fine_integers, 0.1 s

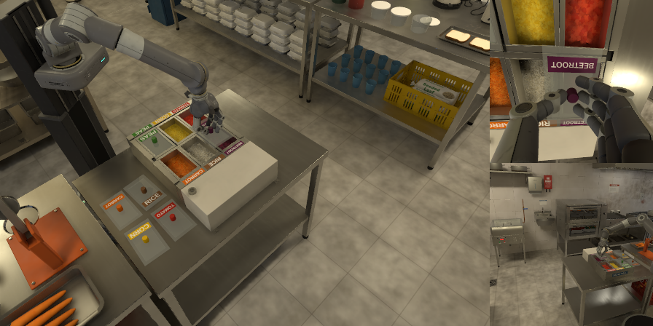R 717 -110 977, 4 8 -100, 56 82 9, 17, tips 0 -19 175, 30 15 176, 0 21 179, -30 15 177. Base. Camera 1140 -1083 1929, -18 63 -75, 97 22 -5
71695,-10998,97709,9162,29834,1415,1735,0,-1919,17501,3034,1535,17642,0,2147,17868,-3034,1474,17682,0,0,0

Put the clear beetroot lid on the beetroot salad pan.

73961,-9821,96904,9121,29715,1426,255,0,-1438,17326,3034,1538,17636,0,1418,17631,-3034,1489,17685,-7,-1,-3
